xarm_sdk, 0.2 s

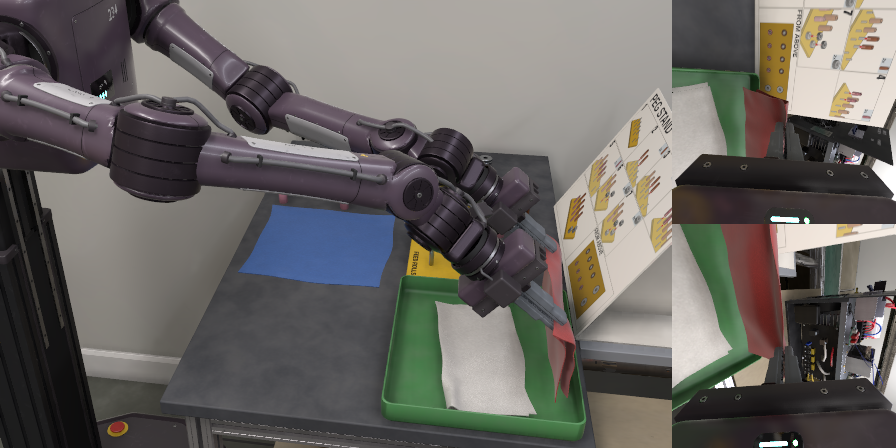R 799 -196 984, 77 0 -64, 64 0 77, 2. L 799 -22 985, 76 1 -65, 65 0 76, 2. Base. Camera 654 -1038 1604, -14 85 -51, 99 16 -1
right.set_servo_cartesian([798.5, -196.1, 983.9, 130.1, 0.0, 90.0])
right.set_gripper_position(17)
left.set_servo_cartesian([799.1, -21.7, 984.5, 130.5, -0.1, 90.3])
left.set_gripper_position(17)
base.move(0.0, 0.0, 0.0)

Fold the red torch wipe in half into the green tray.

right.set_servo_cartesian([798.3, -196.0, 984.1, 130.0, 0.0, 90.0])
right.set_gripper_position(0)
left.set_servo_cartesian([798.9, -21.6, 984.7, 130.4, -0.1, 90.3])
left.set_gripper_position(0)
